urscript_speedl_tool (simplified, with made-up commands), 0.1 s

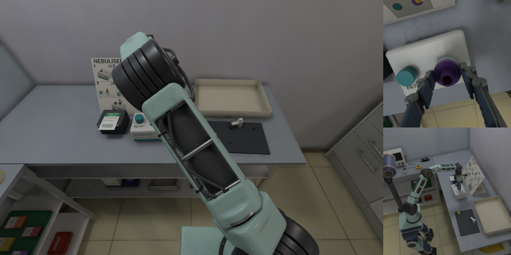R -155 527 577, 0 100 -1, 100 0 3, 48. Head 1 49. Camera 690, 0 75 66, 100 0 0

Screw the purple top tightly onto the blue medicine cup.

speedl(in_tool([0.000, -0.002, 0.012, 0.01, 0.08, 0.52]), a=5)
rq_move(184)
set_head([0.00, 0.00])
